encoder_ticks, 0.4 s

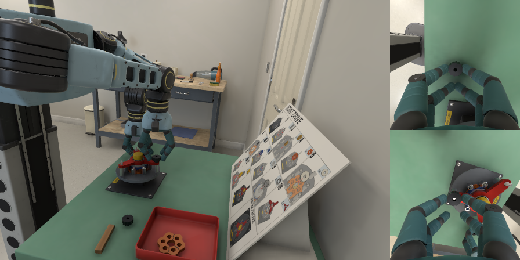R joints 90 21 -99 102 -92 81 61, 415 -16 98, 0 0 -100, -94 -33 0, 23, tips 18 -21 132, 19 19 132, -19 17 131, -19 -18 131. L joints 58 43 -90 131 -122 89 101, 291 101 17, 0 0 -100, 98 22 0, 20, tips 19 19 131, 19 -18 131, -19 -6 128, -19 7 128. Torso joints 727. Base. Camera 647 -583 403, -20 92 -34, 97 24 9
3069,2287,917,3204,996,2966,2747,23,18,-21,132,19,19,132,-19,17,131,-19,-18,131,2711,2542,1020,3542,659,3057,3197,20,19,19,131,19,-18,131,-19,-6,128,-19,7,128,727,0,0,2048

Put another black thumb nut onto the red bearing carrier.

3076,2280,918,3178,1008,2968,3095,6,18,-9,127,19,4,126,-19,1,124,-19,-2,124,2715,2542,1025,3548,667,3063,3200,5,19,10,129,19,-2,125,-19,-3,126,-19,3,126,723,0,0,2048
